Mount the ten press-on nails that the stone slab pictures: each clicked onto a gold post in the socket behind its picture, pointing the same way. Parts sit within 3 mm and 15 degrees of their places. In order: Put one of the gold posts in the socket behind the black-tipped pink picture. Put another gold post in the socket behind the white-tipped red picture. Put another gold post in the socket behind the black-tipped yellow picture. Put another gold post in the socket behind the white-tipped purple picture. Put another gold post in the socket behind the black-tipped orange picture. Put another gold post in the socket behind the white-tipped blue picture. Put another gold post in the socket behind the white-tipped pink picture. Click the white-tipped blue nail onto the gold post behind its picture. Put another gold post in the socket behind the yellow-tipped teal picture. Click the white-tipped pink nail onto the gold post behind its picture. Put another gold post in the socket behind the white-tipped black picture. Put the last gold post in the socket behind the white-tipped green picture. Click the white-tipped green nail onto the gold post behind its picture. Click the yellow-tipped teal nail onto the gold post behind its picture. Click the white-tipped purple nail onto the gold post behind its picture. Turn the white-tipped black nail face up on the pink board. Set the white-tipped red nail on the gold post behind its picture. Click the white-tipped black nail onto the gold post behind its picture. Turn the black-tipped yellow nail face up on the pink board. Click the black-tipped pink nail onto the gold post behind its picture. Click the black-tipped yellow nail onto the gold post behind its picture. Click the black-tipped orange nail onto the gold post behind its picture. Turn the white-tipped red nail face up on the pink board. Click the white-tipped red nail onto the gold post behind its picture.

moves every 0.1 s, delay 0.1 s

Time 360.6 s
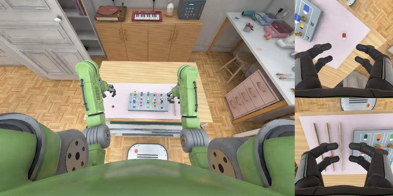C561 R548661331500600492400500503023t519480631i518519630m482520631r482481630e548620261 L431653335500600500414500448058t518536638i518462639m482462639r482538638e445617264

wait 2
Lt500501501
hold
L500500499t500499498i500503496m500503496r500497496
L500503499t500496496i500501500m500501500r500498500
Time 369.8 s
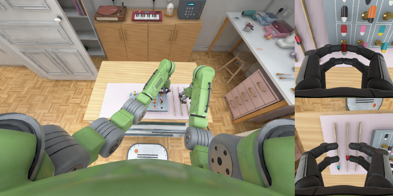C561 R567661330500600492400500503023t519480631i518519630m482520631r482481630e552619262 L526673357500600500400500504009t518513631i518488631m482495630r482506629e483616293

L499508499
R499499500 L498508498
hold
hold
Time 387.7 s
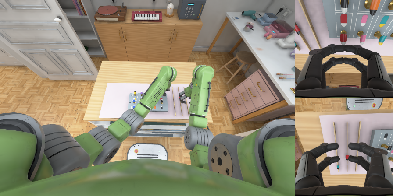C561 R565661332500600491400500503019t519482630i518517630m482518630r482482630e551619265 L524666359500596526400500502000t518507630i518496630m482494631r482506631e478625283

R454508535492500500500i500496501m500496501r500504501 L447496481493500500500
R446508542491500500500t500503501i500497501m500496501r500504501 L437495478491500500500t500497498i500504497m500505496r500495496
R443509543491500501500t500503501i500496501m500496501r500504501 L434495477490500500500t500500499i500498499m500500498r500500498
R445509542492500501500t500503500i500495500m500495500r500505500 L434495476490500501500t500508500i500489500m500491499r500510499
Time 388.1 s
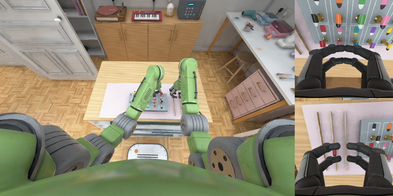C561 R550665344500598480400501503012t519486630i518513630m482514631r482486631e548616280 L506665353501598519400501502000t518507630i518496630m482494631r482506631e469628278

R450509539493500501500t500504500i500495500m500495500r500505500 L435495475490500501500t500503500i500495500m500496500r500504500
R461506529495500501500t500504500i500495500m500495500r500505500 L435495475490500501500t500507501i500491501m500492501r500508501
R473503519497500501500t500504500i500495500m500495500r500505500 L434495475490500501500t500508500i500490501m500490501r500509501
R486501509t500504500m500496500r500504500 L435495476491500502500t500508500
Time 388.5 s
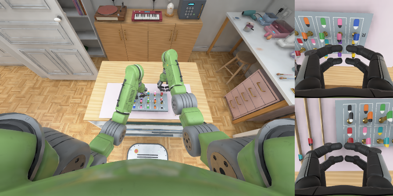C561 R529669359500595468400501502001t519491631i518507631m482508631r482492631e539609304 L477663341501600504400501503010t518514631i518487630m482487630r482513630e456627268

Rt499504500 L440495477491500502500i500495500m500494500
Rt499501499i500498499m500497498r500503498 L454496481493499501500t500501500m500499500r500502500
Rt500502498i500495497m500495497r500505497 L469498487495500501500
Re499476503 L484499494497500501500e497474495
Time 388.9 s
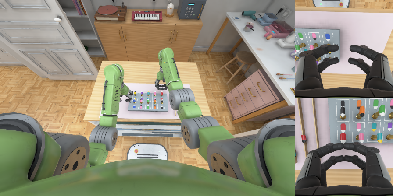C561 R527669362499595468400500502000t518493631i518506631m482506631r482494631e539609305 L455661333501600494400501502024t518520630i518480631m482480631r482520631e451621263

hold
Rt500502499
hold
Ri500496498
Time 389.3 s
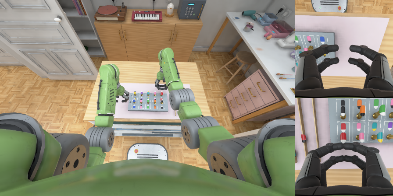C561 R527669362499595468400500502000t519493631i518505631m482506631r482494631e539609305 L452661333500600492400501502023t518520631i518480631m482481631r482520631e450615262

hold
L501500499
R502499498r500504498
Rt500501499m500496498e500476503
Ri500497498 L501499499
hold
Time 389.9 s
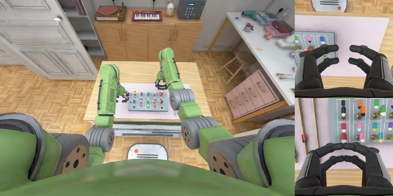C561 R527669362499595468400500502000t519493631i518505631m482506631r482494631e539609305 L453661333500600492400500502023t518520631i518480631m482481631r482520631e450616262

Rm500497498r500503498
R500502499
R500506498
R500508498
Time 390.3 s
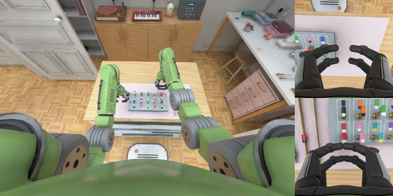C561 R527669362499595468400500502000t519492630i518505630m482506631r482494631e539610305 L453661333500600492400500502023t518520631i518480631m482481631r482520631e450616262

R500508498r500503498
R500507498m500497498
R500506497
R500505496t500501499
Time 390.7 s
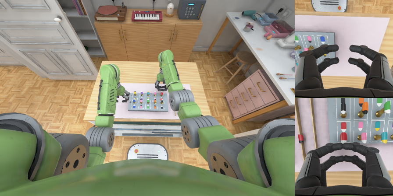C561 R527673361499595468400500502000t519492630i518505630m482506631r482494631e539612305 L453661333500600492400500502023t518520631i518480631m482481631r482520631e450616262

R500505496
R501505496t500503498i500496498m500495496r500505496
hold
R501504496i500495499m500494497r500506497
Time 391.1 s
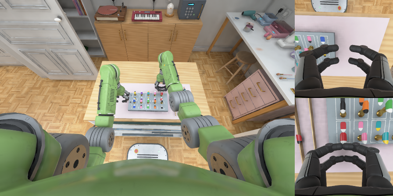C561 R527674361499595468400500502000t519492629i518504629m482506630r482494630e539612305 L453661333500600492400500502023t518520631i518480631m482481631r482520631e450616262

hold
Rt500504499
hold
R501505496m500494497r500506497
R500507495m500493497r500507497
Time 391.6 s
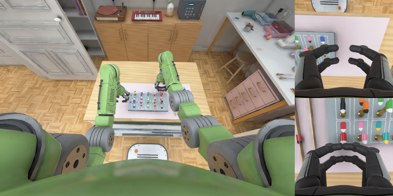C561 R527674361499595468400500502000t519492629i518504629m482506630r482494630e539612305 L453661333500600492400500502023t518520631i518480631m482481631r482520631e450616262

R500507495
R500508495
hold
hold
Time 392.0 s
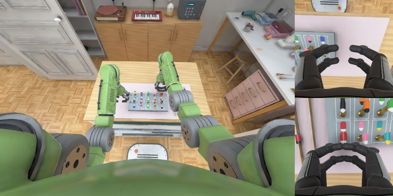C561 R527675361499595468400500502000t519492629i518504629m482506631r482494631e539613304 L453661333500600492400500502023t518520631i518480631m482481631r482520631e450616262

hold
R501500496
R501497498
R501493500
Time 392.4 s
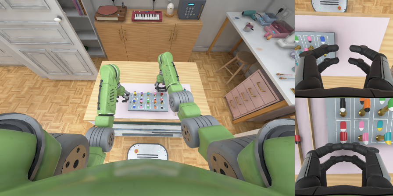C561 R527675361499595468400500502000t519492630i518504629m482506631r482494631e539613304 L453661333500600492400500502023t518520631i518480631m482481631r482520631e450616262

R501489502501500500500t500504498i500494497
R502483503506500500500t500505498i500493497m500492496r500508496
R502479503512500499500i500492496m500491495r500509495
R501479502516500499500t500506497i500492495m500490494r500510494
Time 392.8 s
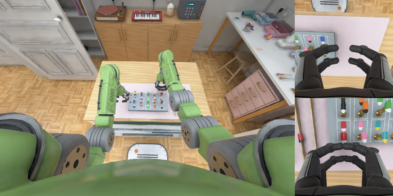C561 R527670362499596473400500502000t519493630i518504630m482506631r482494631e539614301 L453661332500600492400500502023t518520631i518480631m482481631r482520631e450616262

R500482500515500500500
R500489500510500500500
Rt500502499i500497499m500495498r500504498
Rt500501499m500496498
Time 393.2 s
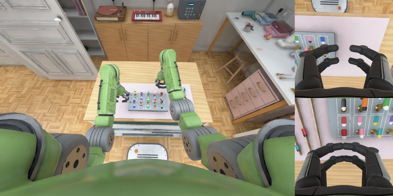C561 R527664364500600491400500502000t519493630i518504630m482506631r482494631e539618295 L453661333500600492400500502023t518520631i518480631m482481631r482520631e450616263

Ri500498499
Ri500498498r500504498
Rm500497498
R501499497m500497497r500503497
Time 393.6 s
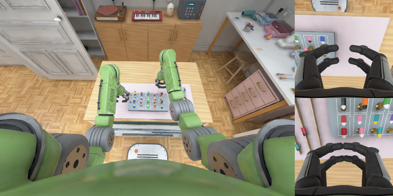C561 R527665364500600490400500502000t519492631i518505631m482506631r482494631e540618295 L453661333500600492400500502023t518520631i518480631m482481631r482520631e450616262

R502498497t500501498
R503498496t500501499
R506497494m500497498r500503498
R509495490501500500500
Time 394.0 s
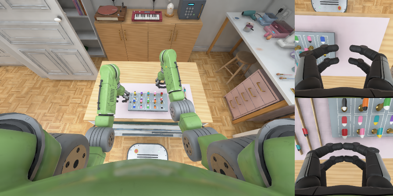C561 R528664363500600490400500502000t519492630i518505630m482506630r482494630e540618294 L453661333500600492400500502023t518520631i518480631m482481631r482520631e450616262

R513492487t500500499i500500499m500500499r500500499
R516492484501500500500t500498500i500504500m500504500r500496500
R520490481501500500500t500491500i500512500m500511500r500489500
R522489478502500500500t500497501i500507501m500506501r500494501
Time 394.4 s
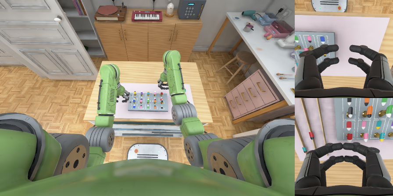C561 R534662358500600492400500502000t519490630i518507630m482508630r482492630e543619287 L453661333500600492400500502023t518520631i518480631m482481631r482520631e450616262

R524488477t500494501i500509501m500508501r500492501
R523489477501500500500t500498500i500504500m500503500r500497500
R521490480t500492500i500508500m500508500r500492500
R518491482501500499500t500498500i500502500m500502500r500498500
